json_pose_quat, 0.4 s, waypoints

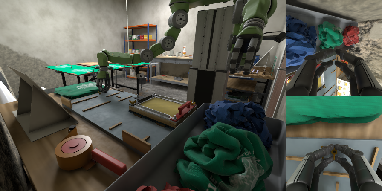R 506 -555 38, 12 0 -99, -99 -2 -12, 0, tips 18 -6 146, 18 8 146, -18 6 146, -18 -8 146. L 532 275 284, 64 0 -76, 76 -2 64, 3, tips 18 10 147, 18 -9 147, -18 -10 147, -18 9 147. Base. Camera 1073 334 356, -71 -62 -33, -65 76 -1
{"right": {"position": [0.506, -0.555, 0.038], "rotation": [0.043, -0.713, 0.698, -0.044], "gripper": 0.000, "thumb": [0.018, -0.006, 0.146], "index": [0.018, 0.008, 0.146], "middle": [-0.018, 0.006, 0.146], "ring": [-0.018, -0.008, 0.146]}, "left": {"position": [0.532, 0.275, 0.284], "rotation": [0.239, 0.669, 0.659, 0.246], "gripper": 0.003, "thumb": [0.018, 0.010, 0.147], "index": [0.018, -0.009, 0.147], "middle": [-0.018, -0.010, 0.147], "ring": [-0.018, 0.009, 0.147]}, "base": [0.000, 0.000, 0.000]}

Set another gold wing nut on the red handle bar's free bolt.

{"right": {"position": [0.509, -0.537, 0.080], "rotation": [0.043, -0.713, 0.699, -0.043], "thumb": [0.018, 0.006, 0.139], "index": [0.018, -0.011, 0.136], "middle": [-0.018, -0.013, 0.136], "ring": [-0.018, 0.010, 0.136]}, "left": {"position": [0.532, 0.275, 0.285], "rotation": [0.236, 0.669, 0.663, 0.241], "gripper": 0.004, "index": [0.018, -0.010, 0.146], "ring": [-0.018, 0.009, 0.146]}}
